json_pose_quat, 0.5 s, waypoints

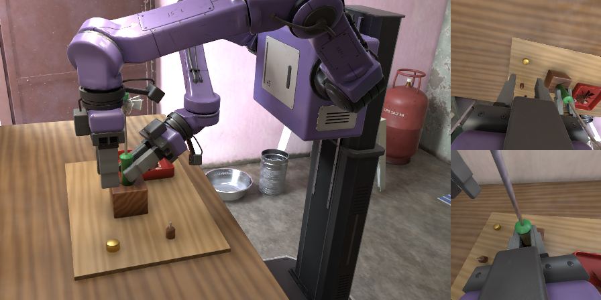R 548 205 98, 82 28 -50, 33 -94 0, 21. L 594 336 164, 0 0 -100, 4 -100 0, 42. Base. Camera 633 1028 521, -31 -86 -41, -95 31 5
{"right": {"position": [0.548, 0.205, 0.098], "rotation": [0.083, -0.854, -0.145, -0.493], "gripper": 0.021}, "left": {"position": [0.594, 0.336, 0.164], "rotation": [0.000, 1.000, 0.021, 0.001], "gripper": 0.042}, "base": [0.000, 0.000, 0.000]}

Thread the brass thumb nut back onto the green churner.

{"right": {"position": [0.548, 0.205, 0.097], "rotation": [0.083, -0.854, -0.145, -0.494], "gripper": 0.000}, "left": {"position": [0.594, 0.337, 0.023], "rotation": [0.000, 1.000, 0.021, 0.002]}}
